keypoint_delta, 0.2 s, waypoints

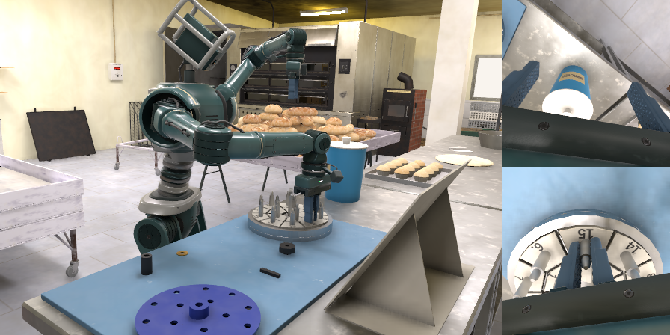R 176 371 1094, 0 100 0, -67 0 -74, 13. L 158 61 1580, 0 100 0, 21 0 98, 110. Base. Camera 436, 1 21 98, 100 -3 0

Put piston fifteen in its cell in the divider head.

R500500500507499508493499492 L500500500
